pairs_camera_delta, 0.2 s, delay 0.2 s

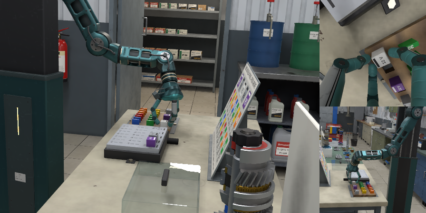R 35 60 1557, -5 97 24, -38 -24 89, 31, tips 0 -14 153, 37 21 152, -12 7 153. Base. Camera 480, 5 -97 -25

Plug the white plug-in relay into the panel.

position x=+0 y=+1 z=+0 grip=-25 thumb thumb_x=+0 thumb_y=+10 thumb_z=+0 index index_x=-7 index_y=-4 index_z=+1 middle middle_x=+8 middle_y=-5 middle_z=+0 | base forward=+0 left=+0 turn_left=+0.0
